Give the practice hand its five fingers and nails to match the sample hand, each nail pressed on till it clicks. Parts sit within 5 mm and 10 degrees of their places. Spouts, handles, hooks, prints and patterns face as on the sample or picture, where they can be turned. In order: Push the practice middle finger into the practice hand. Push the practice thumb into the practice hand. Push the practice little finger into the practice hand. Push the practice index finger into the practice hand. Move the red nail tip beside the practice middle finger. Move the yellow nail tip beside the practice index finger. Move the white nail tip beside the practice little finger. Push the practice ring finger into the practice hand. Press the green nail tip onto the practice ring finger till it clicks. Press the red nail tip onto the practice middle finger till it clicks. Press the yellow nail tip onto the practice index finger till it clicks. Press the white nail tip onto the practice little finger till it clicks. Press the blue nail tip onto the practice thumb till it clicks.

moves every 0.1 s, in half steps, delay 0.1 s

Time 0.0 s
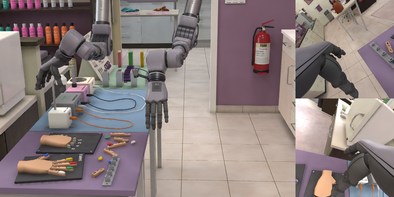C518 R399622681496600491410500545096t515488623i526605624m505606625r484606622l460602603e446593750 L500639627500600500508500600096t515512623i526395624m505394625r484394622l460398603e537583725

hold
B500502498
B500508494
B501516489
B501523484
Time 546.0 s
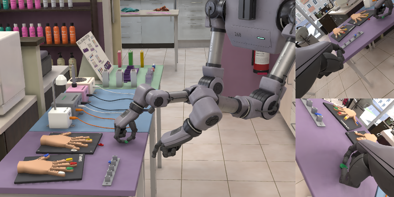C518 R472683683499600499408499460002t515533608i522558610m505543574r489540566l473537559e567639729 L515661589494599510597508477000t527417588i526390621m505459564r489463559l473463555e600627629

Rt500503500i500498500
Rt501500499i500498499
Rt501503498i500496497m500500497r500500497l500501498
Rl500500497
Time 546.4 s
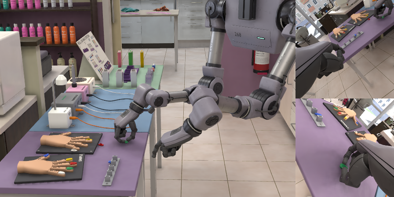C518 R472683683499600499408499460001t515534608i522556610m505543574r489540566l473537559e567639729 L515661589494599510597508477000t527417588i526390621m505459564r489463559l473463555e600627629

Rt501505498i500495498m500500497r500500497
Rm500500497r500500497l500500498
Rm500500497r500500497l500500498
Rm500500497r500500497l500500498
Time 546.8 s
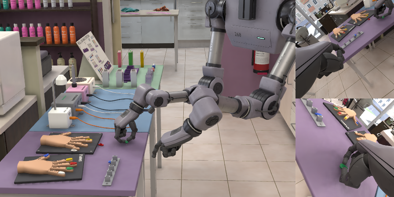C518 R472683683499600499408499460001t516533608i522556610m505543570r489540562l473538556e567639729 L515661589494599510597508477000t527417588i526390621m505459564r489463559l473463555e600627629

hold
R500498500m500500497r500501498l500501498
R500488500500502500500
R499478503500504500500
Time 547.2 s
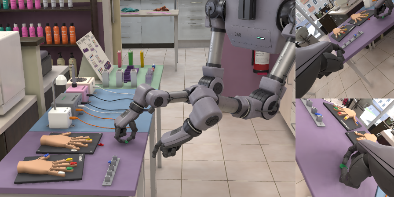C518 R472683683499600499408499460001t516533608i522556610m505543566r489540559l473538554e567639728 L515661590494599510597508477000t527417588i526390621m505459564r489463559l473463555e600627629

R494478506500518500500t500505498m500501499r500501499l500501499
R488484510500532500500
R485492513500540500500
R484498516500546500500
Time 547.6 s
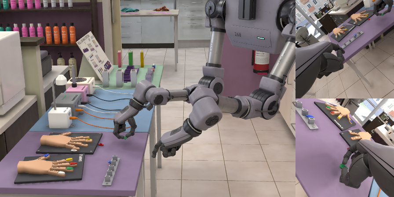C518 R470679685499600499403499476002t515533608i522556610m505544565r488542558l473539552e567638726 L515661589494599510597508477000t527417588i526390621m505459564r489463559l473463555e600627629

R485502518500550500500
R485500518500550500500
R484500516502550499500
R484500516502548499500
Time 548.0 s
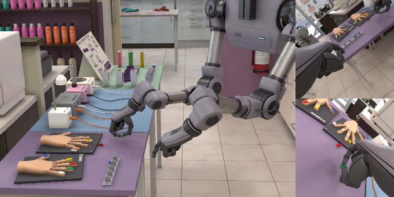C518 R467679689499600499401499513002t515533608i522556610m505544565r488542558l472539552e563637722 L515661589494599510597508477000t527417588i526390621m505459564r489463559l473463555e600627629

R481500514501548502500
R482500516501550502500
R484500516500548500500
R484500516500550500500
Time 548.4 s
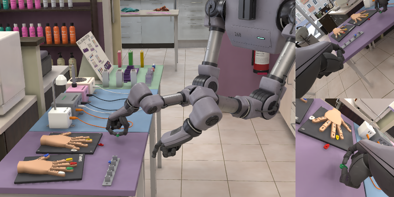C518 R463679692498600500412499548002t515533608i522556610m505544565r488542558l472539552e557634718 L515661590494599510597508477000t527417588i526390621m505459564r489463559l473463555e600627629

R482500516500550500500
R481498514500548500500
R483498514502548499500
R483500514501548497500
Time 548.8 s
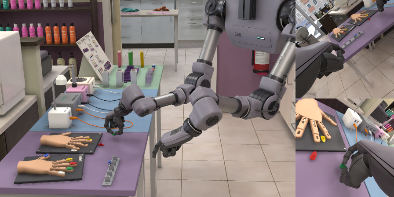C518 R459679695498600500437499577002t515533608i522556610m505544565r488542558l472539552e547629714 L515661590494599510597508477000t527417588i526390621m505459564r489463559l473463555e600627629

R487506512499540498500
R488510510500530500500
R495516506500518500500
R499520503500508500500
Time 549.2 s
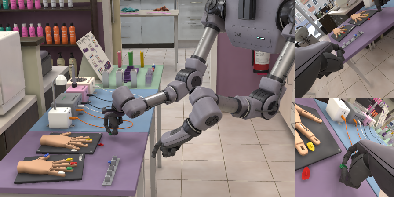C518 R457680698499600501460499592002t515533608i522556610m505544565r488542558l472539552e540625711 L515661590494599510597508477000t527417588i526390621m505459564r489463559l473463555e600627629

R500514500
hold
hold
R499502498
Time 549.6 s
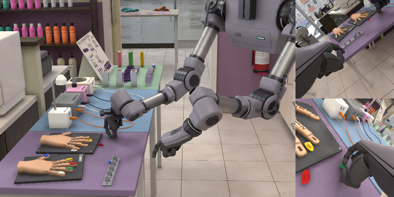C518 R456683698499600501462499592002t515533608i522556610m505544565r488542558l472539552e539624711 L515661590494599510597508477000t527417588i526390621m505459564r489463559l473463555e600627629

R501504497
R501504497
R500504500
hold
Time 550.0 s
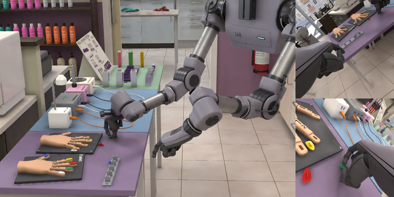C518 R456683698499600501462499592002t515533608i522556610m505544565r488542558l472539552e539624711 L515661589494599510597508477000t527417588i526390621m505459564r489463559l473463555e600627629

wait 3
Rt501503499i500496498
Rt500501499i500499499
Rt500499500i500501500
hold
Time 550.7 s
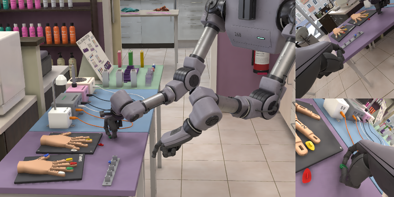C518 R456683698499600501462499592002t515533608i522556610m505544565r488542558l472539552e539624711 L515661589494599510597508477000t527417588i526390621m505459564r489463559l473463555e600627629

Rt500499500i500502500
Rt500496500i500506500m500499504r500499503l500499503
Rt501495500i501507500m500500506r500499505l500499505
Rt501497500m500500506r500499506
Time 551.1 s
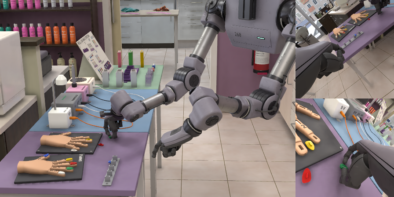C518 R456683698499600501462499592008t515530608i522561610m505544568r489541560l473538555e539624711 L515661589494599510597508477000t527417588i526390621m505459564r489463559l473463555e600627629

Rm500500505r500499505l500499504
hold
Rm500500502r500500502
Rl500500501
Rm500500501
hold
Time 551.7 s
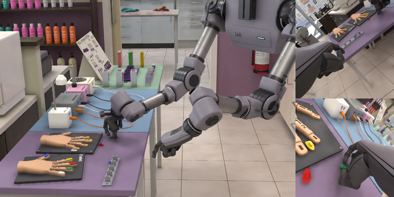C518 R456683698499600501462499592010t516528608i522564610m505544574r489540566l473537560e539624711 L515661589494599510597508477000t527417588i526390621m505459564r489463559l473463555e600627629

hold
R500494500
R502488499
R502484499
R504482499
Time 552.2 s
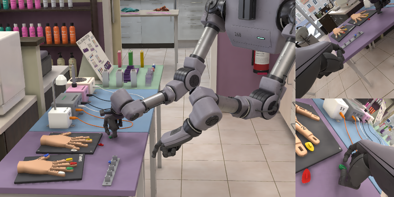C518 R457681698499600501462499592010t516529608i522564610m505544574r489540566l473537560e539625711 L515661590494599510597508477000t527417588i526390621m505459564r489463559l473463555e600627629

R506480500
R509480501
R506488500
hold
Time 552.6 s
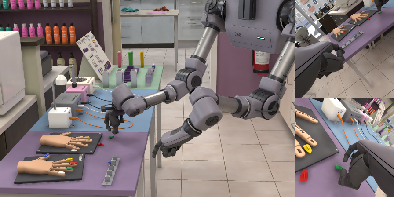C518 R458678698499600501462499592010t516529608i522564610m505544574r489540566l473537560e541626711 L515661590494599510597508477000t527417588i526390621m505459564r489463559l473463555e600627629

R500500500
hold
R500498500500498500500
R503490497497490497500
R510482493495480491500
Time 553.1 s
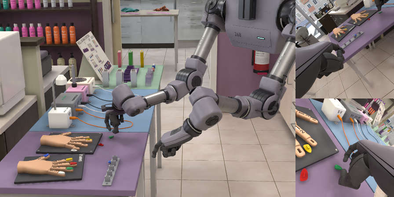C518 R459677697500600500459500591010t516529608i522564610m505544574r489540566l473537560e542626712 L515661589494599510597508477000t527417588i526390621m505459564r489463559l473463555e600627629

R520484485493464483500
R529490478492450475500
R534496475492440473500
R535498472492434473500
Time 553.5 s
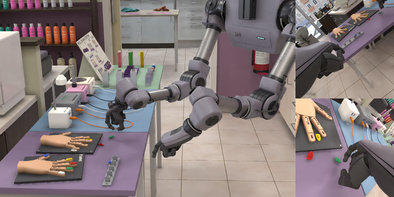C518 R465674693517599497431514571010t516529608i522564610m505544574r489540566l473537560e547629713 L515661589494599510597508477000t527417588i526390621m505459564r489463559l473463555e600627629

R537500471492432473500
R537502471492430473500
R535502472490428476500
R533500473488430481500
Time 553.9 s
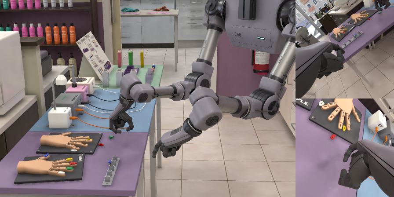C518 R474674687535593505409533526010t516529608i522564610m505544574r489540566l473537560e551631714 L515661589494599510597508477000t527417588i526390621m505459564r489463559l473463555e600627629

R533500473486428483500
R531500473486426483500
R532502475485426486500
R530500476484428488500
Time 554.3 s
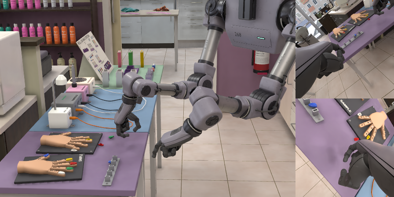C518 R481674681540590517415543471010t516529608i522564610m505544574r489540566l473537560e554632716 L515661589494599510597508477000t527417588i526390621m505459564r489463559l473463555e600627629

R528500476483428493500
R526500475481428493500
R524500476482430495500
R521500474480430498500
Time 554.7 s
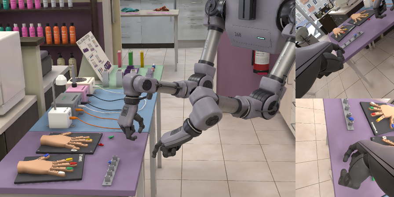C518 R487674676533591525445540427010t516529608i522564610m505544574r489540566l473537560e554633717 L515661590494599510597508477000t527417588i526390621m505459564r489463559l473463555e600627629

R523500474479432500500
R521500474478434503500
R521500472477432505500
R521498472477432505500
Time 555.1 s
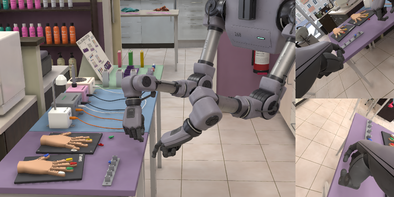C518 R491674670517596523490525404010t516529608i522564610m505544574r489540566l473537560e553633717 L515661590494599510597508477000t527417588i526390621m505459564r489463559l473463555e600627629

R520498471475434508500
R520500471475434508500
R519500473475438506500
R515500474474444504500
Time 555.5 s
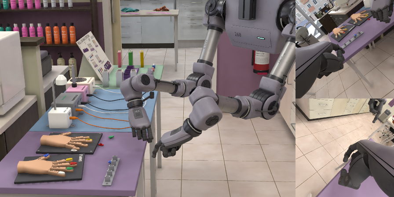C518 R495674663503599510537508407010t516529608i522564610m505544574r489540566l473537560e551632716 L516661589494599510597508477000t527417588i526390621m505459564r489463559l473463555e600627629

R511500482480456502500
R508498487488472502500
R505500494494486500500
hold
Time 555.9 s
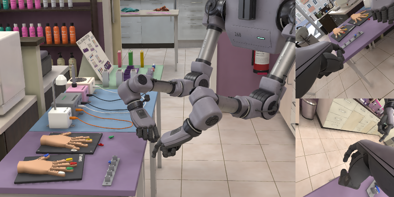C518 R496674660501600499558499418010t516529608i522564610m505544574r489540566l473537560e549631715 L515661589494599510597508477000t527417588i526390621m505459564r489463559l473463555e600627629

hold
hold
B501499499
B507494492
B517485480
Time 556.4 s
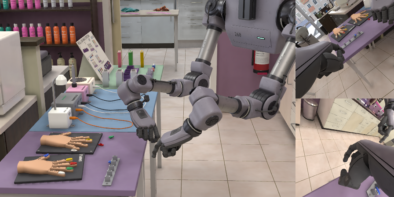C518 R496674660501600499557499418010t516529608i522564610m505544574r489540566l473537560e548631716 L515661590494599510597508477000t527417588i526390621m505459564r489463559l473463555e598627630

B528475467
B536467456
R492496502 B540464451
B540464452
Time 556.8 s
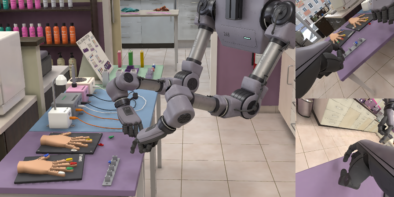C518 R475674676501600499548499412010t516529608i522564610m505544574r489540566l473537560e530631728 L486661604495599510594508466000t527417588i526390621m505459564r489463559l473463555e570627636

B535468459
B527476468
B516486480
hold
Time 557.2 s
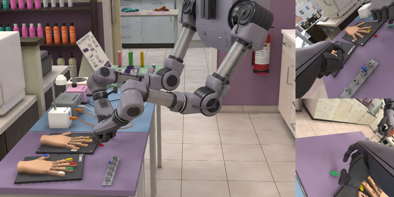C518 R453674697501600499537499407010t516529608i522564610m505544574r489540566l473537560e517631739 L455660624496599511589508456000t527417588i526390621m505459564r489463559l473463555e547627643

hold
hold
hold
hold
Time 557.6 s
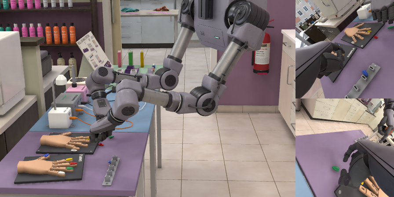C518 R454674696501600499537499407010t516529608i522564610m505544574r489540566l473537560e517631738 L456661623497599511589508455000t527417588i526390621m505459564r489463559l473463555e547627643

hold
hold
hold
R499508498
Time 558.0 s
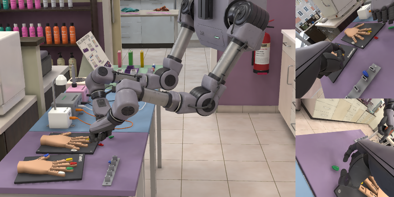C518 R453674696501600499537499407010t516529608i522564610m505544574r489540566l473537560e517631738 L456661624496599511589508455000t527417588i526390621m505459564r489463559l473463555e547627643

R501516496
R501518496
R499516498
R498510501
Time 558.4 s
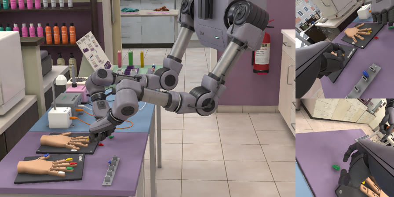C518 R453677696501600499537499407010t516529608i522564610m505544574r489540566l473537560e517631738 L456661624496599511589508455000t527417588i526390621m505459564r489463559l473463555e547627643

hold
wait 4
R502500499
hold
R502500499
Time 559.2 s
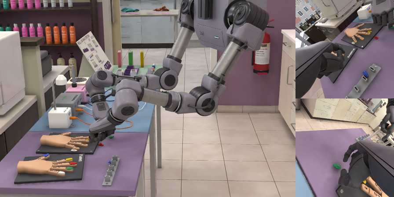C518 R453678696501600499537499407010t516529608i522564610m505544574r489540566l473537560e517631738 L456661624496599511589508455000t527417588i526390621m505459564r489463559l473463555e547627643

hold
hold
L498504513500502500500
L496510528500504500500
L494518548499508498500
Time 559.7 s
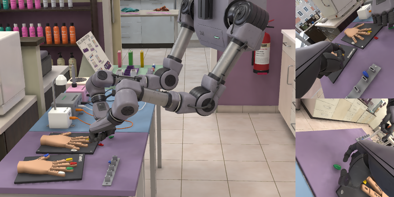C518 R454678696501600499537499407010t516529608i522564610m505544574r489540566l473537560e518631738 L456661625497599511589508454000t527417588i526390621m505459564r489463559l473463555e547627645

L492522561499510498500
L492524566499512498500
L492524566499512498500
L491524564499510498500
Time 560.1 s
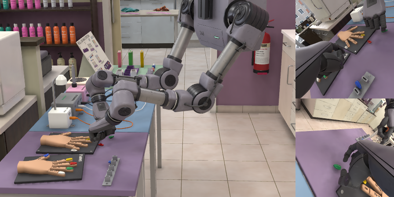C518 R453678696501600499537499407010t516529608i522564610m505544574r489540566l473537560e518631738 L454666638499599511585507448000t527417588i526390621m505459564r489463559l473463555e545627655

L492520555499510498500
L496510528
L498502507
hold
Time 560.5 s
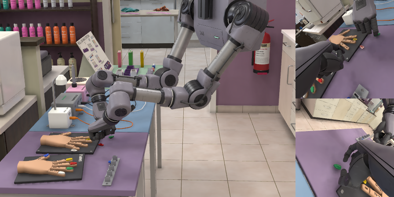C518 R453678696501600499537499407010t516529608i522564610m505544574r489540566l473537560e518631738 L453669648500599510582506443000t527417588i526390621m505459564r489463559l473463555e543626660

hold
B499501499
B491503490
B481508477
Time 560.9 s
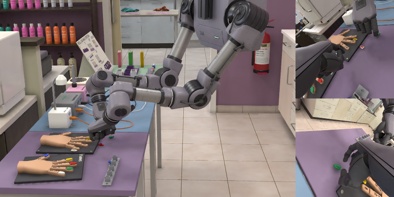C518 R454678696501600499537499407010t516529608i522564610m505544574r489540566l473537560e519631739 L453669648500599510582506443000t527417588i526390621m505459564r489463559l473463555e544626660

B474511469
B479509474
hold
hold
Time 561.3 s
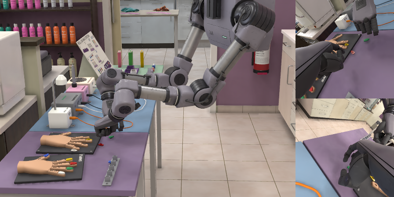C518 R464679706501600499530499404010t516529608i522564610m505544574r489540566l473537560e531631743 L460670658502599510577505437000t527417588i526390621m505459564r489463559l473463555e550626662

hold
hold
hold
hold
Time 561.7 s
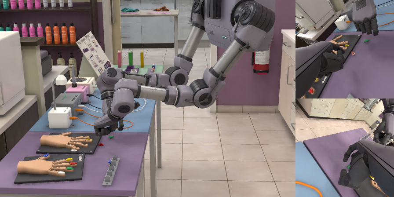C518 R463678705501600499530499405010t516529608i522564610m505544574r489540566l473537560e530631742 L458670657501599510577506437000t527417588i526390621m505459564r489463559l473463555e549626662

hold
hold
hold
R490500488500498500500 L487506492503494501500
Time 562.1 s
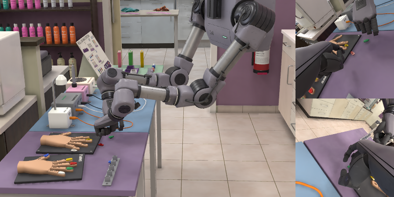C518 R463678705501600499530499405010t516529608i522564610m505544574r489540566l473537560e530631742 L458670657501599510577506437000t527417588i526390621m505459564r489463559l473463555e549626662

R478500476500494500500 L474510483503490501500
R469498468500492500500 L466510479503488503500
R468500466500492500500 L469510481503488503500
R472500471501492502500 L484506488503492501500
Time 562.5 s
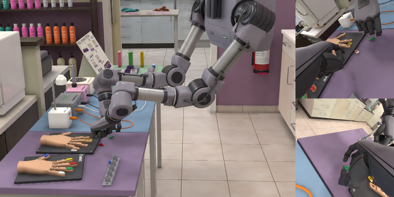C518 R458678700501600499534499406010t516529608i522564610m505544574r489540566l473537560e522625738 L453672654499599513582508443000t527417588i526390621m505459564r489463559l473463555e546624658

R477500474501492502500
R487500485
hold
hold
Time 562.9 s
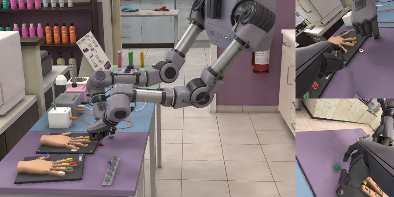C518 R454678696501600499538499407010t516529608i522564610m505544574r489540566l473537560e518621735 L451672653499599513583509445000t527417588i526390621m505459564r489463559l473463555e546624657

hold
hold
R498500501
R498500501
hold
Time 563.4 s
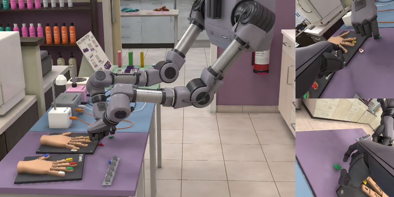C518 R454678696500600499538499407010t516529608i522564610m505544574r489540566l473537560e518621735 L451672653499599513583509445000t527417588i526390621m505459564r489463559l473463555e546624658

hold
hold
R506512500
R510522499497500499500
R510524499
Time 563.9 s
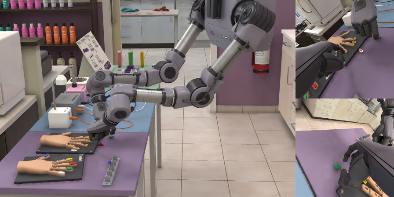C518 R454680696501600499538499407010t516529608i522564610m505544574r489540566l473537560e518622735 L451672653499599513583509445000t527417588i526390621m505459564r489463559l473463555e546624658

R504522501
hold
hold
R500500500
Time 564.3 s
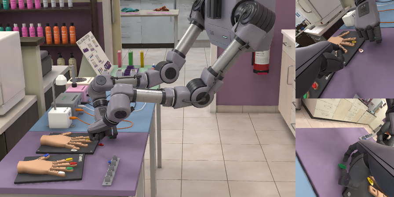C518 R455683696501600498538498407010t516529608i522564610m505544574r489540566l473537560e518622736 L451672653499599513583509445000t527417588i526390621m505459564r489463559l473463555e546624658

hold
hold
R500500500500502500500
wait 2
Rt500503500i500496500
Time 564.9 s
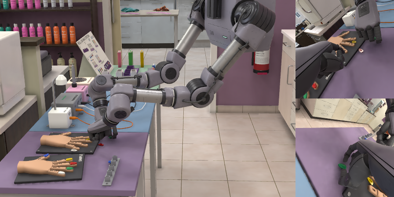C518 R455683696501600498537498407010t516529608i522564610m505544574r489540566l473537560e519622736 L451672653499599513583509445000t527417588i526390621m505459564r489463559l473463555e546624658

Rt500505500i500495500
Ri500495500
Ri500495500
Rt500502500i500496500
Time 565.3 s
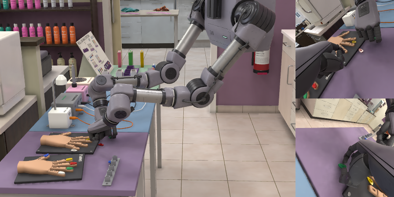C518 R455683696501600498537498407002t516533608i522558610m505544574r489540566l473537560e519622736 L451672653499599513583509445000t527417588i526390621m505459564r489463559l473463555e546624658

Rt500502500
Rt500499500
Rt500501499i500497498m500500499r500500499l500500499
Rt501503498i500496497m500500497r500500497l500500497
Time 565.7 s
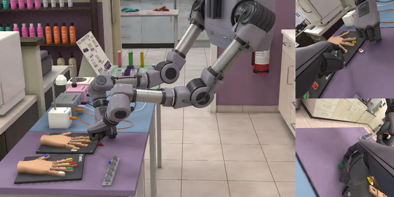C518 R455683696501600498537498407002t516533608i522556610m505544574r489540566l473537559e519622736 L451672653499599513583509445000t527417588i526390621m505459564r489463559l473463555e546624658

hold
Rt501505498i500495498m500500497r500500497l500500497
Rm500500497r500500497l500500498
Rm500500497l500500498
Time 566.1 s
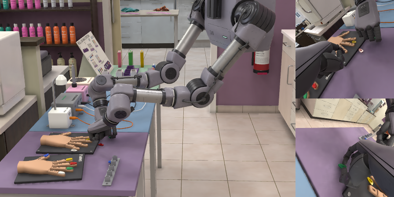C518 R455683696501600498537498407002t516533608i522556610m505544570r489540562l473537556e519622736 L451672653499599513583509445000t527417588i526390621m505459564r489463559l473463555e546624658

Rm500500497r500500497l500500498
hold
R500492500t501508497i500493496m500500497r500501498l500501499
R500478500t501513494i499489493l500501499
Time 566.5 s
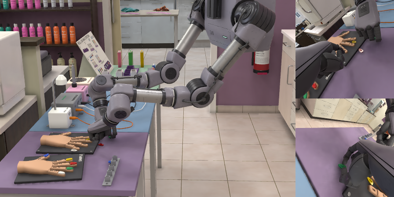C518 R455683696501600498537498407002t516533608i522556610m505544567r489540559l473538554e519622736 L451672653499599513583509445000t527417588i526390621m505459564r489463559l473463555e546624658

R494466495500504500500i499488493m500500497r500501498l500501499
R488460489500510500500t502514493i499487492m500501498r500501498l500501498
R471466476500524500500t502513494m500501498
R449480458500542500500i499488492r500501499l500501499
